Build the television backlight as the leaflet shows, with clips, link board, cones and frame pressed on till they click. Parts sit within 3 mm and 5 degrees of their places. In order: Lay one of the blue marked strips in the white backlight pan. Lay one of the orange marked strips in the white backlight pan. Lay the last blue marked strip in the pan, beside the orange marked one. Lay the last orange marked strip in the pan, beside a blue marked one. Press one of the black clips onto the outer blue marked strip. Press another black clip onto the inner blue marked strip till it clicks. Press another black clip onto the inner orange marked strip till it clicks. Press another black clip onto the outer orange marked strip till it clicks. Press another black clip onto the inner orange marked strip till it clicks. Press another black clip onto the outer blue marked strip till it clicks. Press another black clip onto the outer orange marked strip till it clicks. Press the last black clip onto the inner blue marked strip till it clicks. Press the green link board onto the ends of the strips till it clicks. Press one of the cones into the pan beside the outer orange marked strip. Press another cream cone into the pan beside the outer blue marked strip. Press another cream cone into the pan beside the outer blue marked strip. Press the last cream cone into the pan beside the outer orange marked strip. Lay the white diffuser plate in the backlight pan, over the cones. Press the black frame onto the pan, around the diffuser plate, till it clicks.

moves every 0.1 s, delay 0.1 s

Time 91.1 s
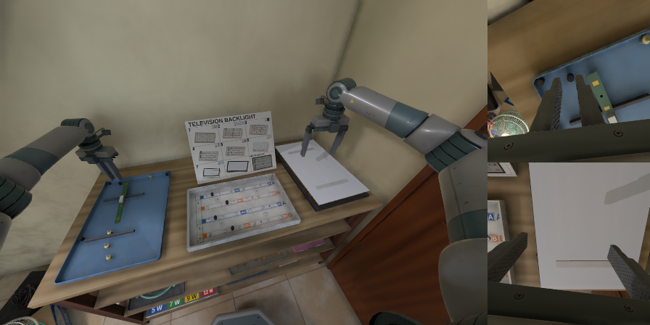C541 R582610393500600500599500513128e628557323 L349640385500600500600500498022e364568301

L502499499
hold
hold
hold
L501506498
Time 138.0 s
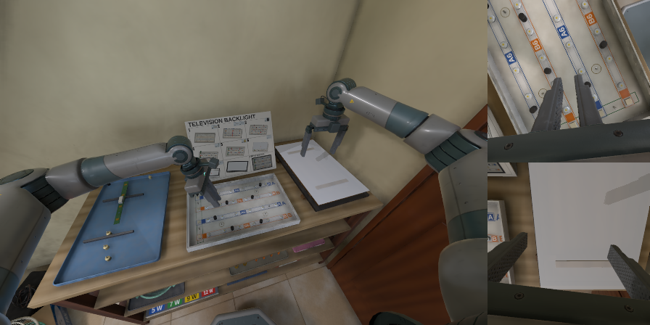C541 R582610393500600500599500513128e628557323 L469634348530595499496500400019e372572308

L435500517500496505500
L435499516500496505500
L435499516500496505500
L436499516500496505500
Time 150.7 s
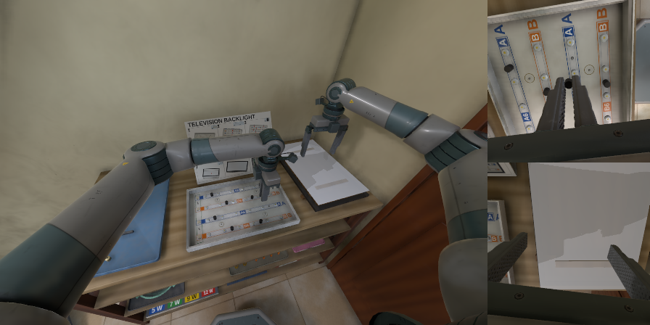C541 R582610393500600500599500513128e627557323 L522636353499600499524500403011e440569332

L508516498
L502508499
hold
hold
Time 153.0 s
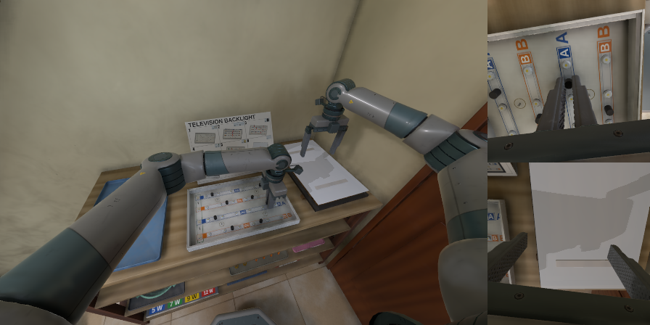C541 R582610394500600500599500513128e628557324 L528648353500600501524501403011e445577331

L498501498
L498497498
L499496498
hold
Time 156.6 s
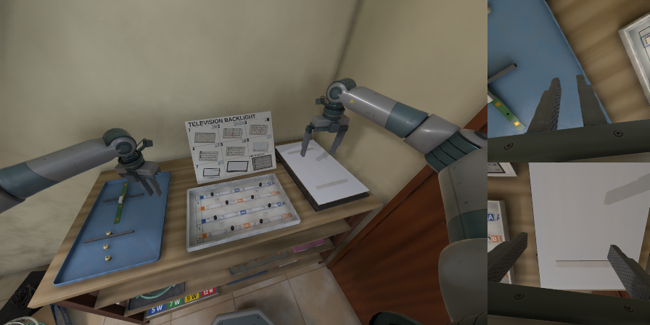C541 R582610393500600500599500513128e628557323 L403634358501600506600499493025e350567284

L435499502501481501500e485495476
L435499502501481501500e487497477
L436499502501482501500e490497482
L445504501501484501500
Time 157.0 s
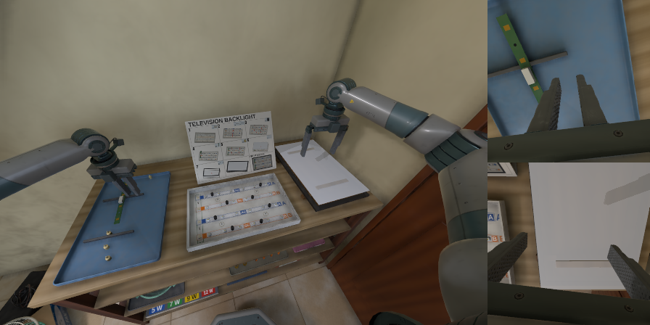C541 R582610394500600500599500513128e628557323 L380634359499600507599500516025e345565275

L460511500501489501500
L477514500501493501500
hold
L497504499
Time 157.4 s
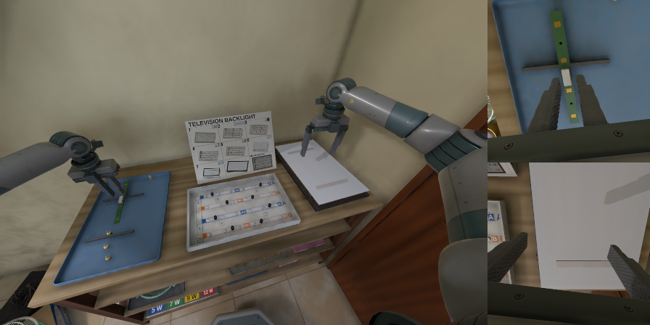C541 R582610394500600500599500513128e628557323 L366638360498600508596500529025e344566272

hold
hold
hold
hold
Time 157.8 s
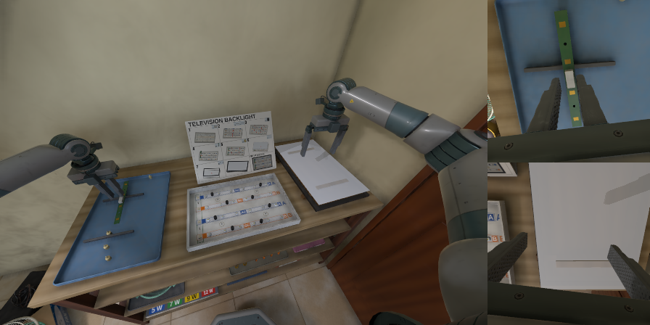C541 R582610394500600500599500513128e628556323 L366639360497600508595500530025e343566272

hold
L501499500
hold
hold
L501499499
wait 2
L501504497
L502509495500501499500
L502513495
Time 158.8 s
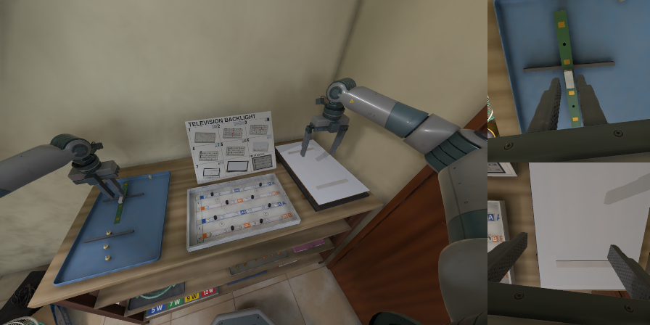C541 R582610394500600500599500513128e628557323 L366639359497600508595500530025e343567272

L501514497
L501515499500500500500
L501514499
L501509499
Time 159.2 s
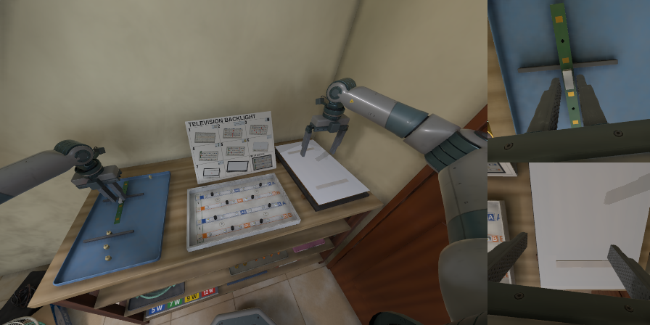C541 R582610394500600500599500513128e628557323 L367644359498600508596500529025e344569272

L500504499
hold
hold
L500499499500500500474
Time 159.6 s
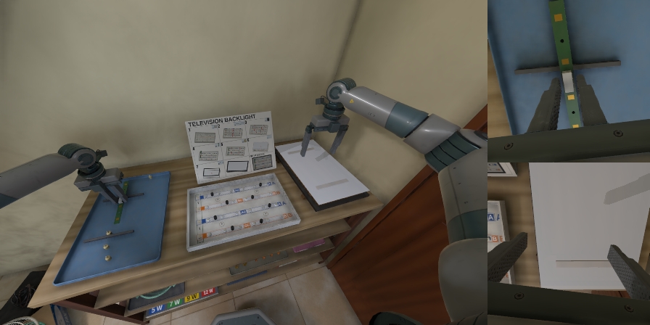C541 R582610394500600500599500513128e628557323 L367647359498600508596500529025e344570272

hold
hold
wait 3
L501484499
L504471499
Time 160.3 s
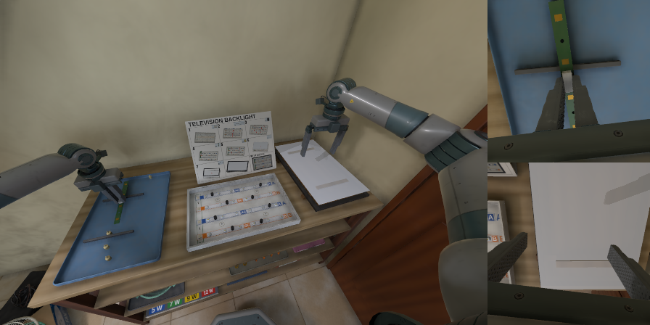C541 R582610394500600500599500513128e628557323 L367647359498600508596500529012e344570272

L519463496
L536467492499501500500e503488510
L552478489498501500500
L560489488
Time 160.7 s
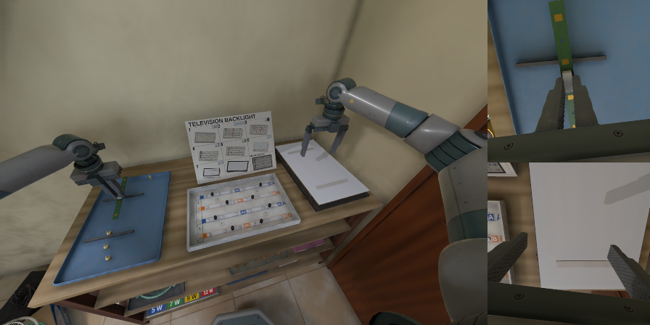C541 R582610394500600500599500513128e628557323 L375635357498600508596500529012e344565274

L563498486498501499500
L564499486498501499500
L564499486498501498500
L565499486498501499500e519504530
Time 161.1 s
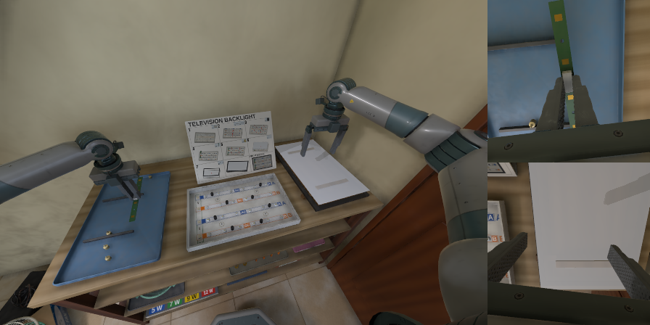C541 R582610394500600500599500513128e628557323 L396634353498600506596501528012e348567281

L565500486498501499500
L565499486498502499500
L564499486498502499500
L564499486498501499500
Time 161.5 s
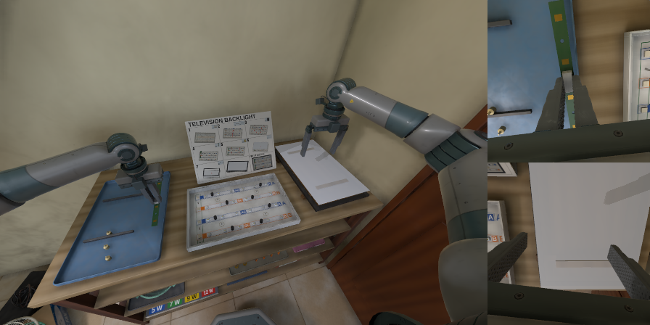C541 R582610394500600500599500513128e628557323 L416634349498600504596501527012e354568289

L564499486498501499500
L563500486498501499500
L560503487498501499500e537508534
L553507488498501499500
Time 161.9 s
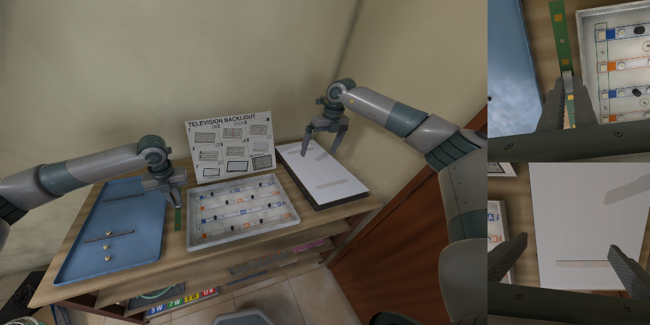C541 R582610393500600500599500513128e628557323 L441634343499600501597501525012e368572304

L538514491
L522519494
L509516497
hold
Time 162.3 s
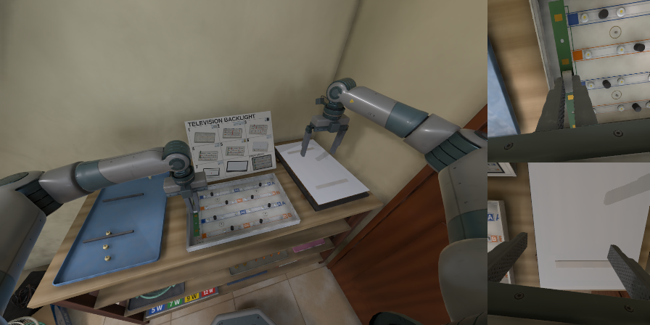C541 R582610393500600500599500513128e628556323 L454639340500600499597501524012e375576309

hold
hold
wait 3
L498500499
hold
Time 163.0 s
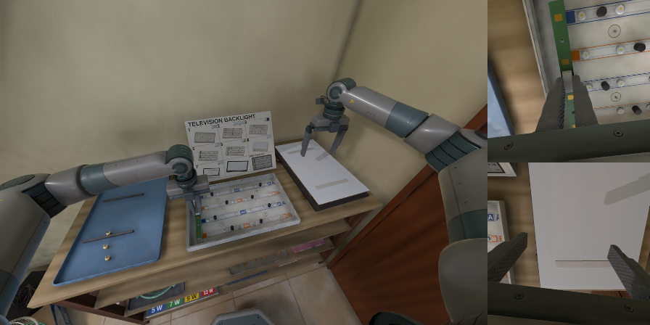C541 R582610393500600500599500513128e628556323 L455641341500600500597500524012e376577309

hold
hold
L499505498
L499511498
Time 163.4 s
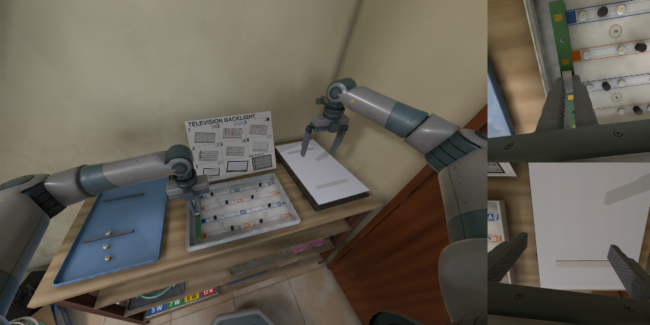C541 R582610393500600500599500513128e628556323 L454641341500600500597500524012e375577309

L499515499
L499514500501500500500
L500513500
L500512498
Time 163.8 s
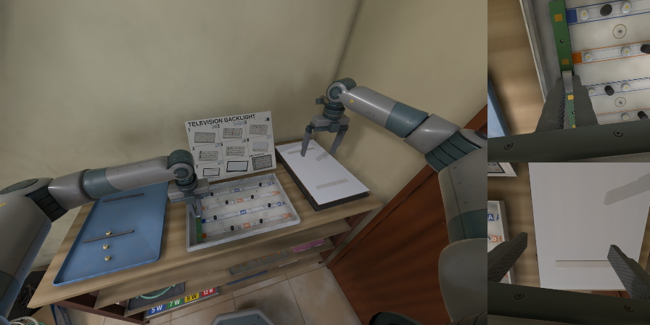C541 R582610393500600500599500513128e628556323 L454646341500600500597500524012e375580308

L499511498
L499513498
L499514498
hold
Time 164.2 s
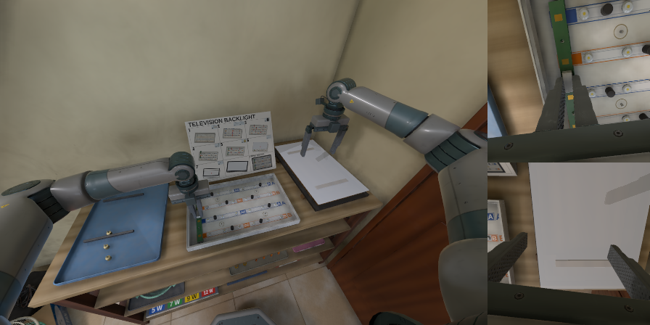C541 R582610394500600500599500513128e628557324 L454647341500600500597500524012e375581309

L499510498
L499505498
L499501498
L499497498
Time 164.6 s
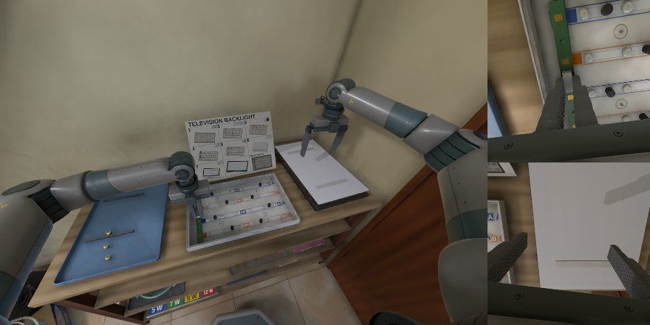C541 R582610394500600500599500513128e628557323 L454647341500600500597500524012e376580308

L499496498
hold
hold
L499496498500500500512
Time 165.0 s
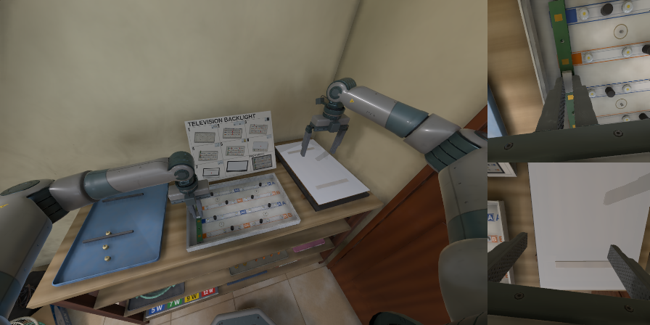C541 R582610393500600500599500513128e628556322 L454647340500600500597500524012e376580308

hold
hold
hold
L499498500
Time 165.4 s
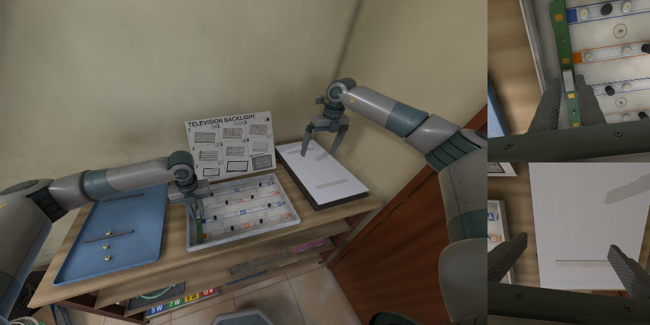C541 R582610394500600500599500513128e628556323 L454646340500600500597500524024e375580308

L499485499
L495472498
L480466496e482478492
L461471493e468477479
